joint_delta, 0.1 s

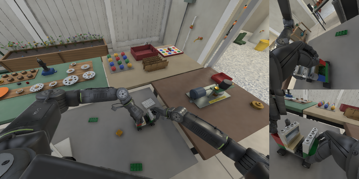R joints 32 41 -62 100 62 -38 24, 444 -47 815, -26 43 -86, 86 50 -1, 39, tips 13 5 105, 13 76 106, 6 37 53, -8 35 48, -18 34 43. L joints 61 40 -88 102 109 -58 -73, 370 40 871, -8 -14 -99, 49 86 -16, 8, tips 12 -29 105, 20 -48 105, 5 -51 106, -9 -36 47, -18 -35 43. Torso joints 762. Base. Head 10 48. Camera 131 14 1430, 66 12 -75, 17 -98 0

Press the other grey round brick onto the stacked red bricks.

R500500500500499501501485t500509500i500492500m500500500r500500500l500500500 L496498500495501501495492t500491497i499503499m500507497r500501500l500500500
